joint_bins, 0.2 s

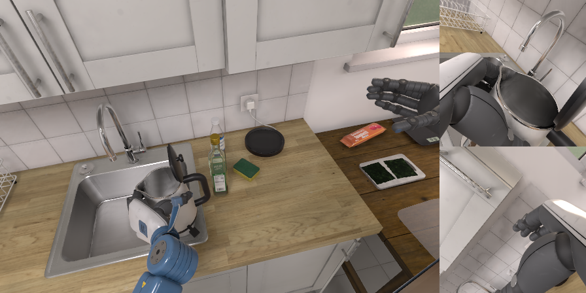R joints -47 31 46 142 105 -24 39, 463 -395 412, 54 84 -1, 84 -54 7, 136, tips 21 -15 175, 30 148 177, 6 149 178, -18 150 173, -40 147 146. L joints 8 41 -38 129 -17 -66 132, 676 174 171, 68 -55 -49, -62 -78 1, 120, tips 20 5 178, 29 -134 179, 5 -137 178, -18 -136 173, -39 -135 151. Torso joints 545. Camera 178 194 805, 66 -28 -70, -46 -89 -7

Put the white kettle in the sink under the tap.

128 128 128 128 128 128 127 255 128 128 128 128 128 128 128 128 128 128 128 128 128 128 128 137 137 132 109 145 154 128 197 128 128 128 128 128 128 128 128 128 128 128 128 128 128 128 128
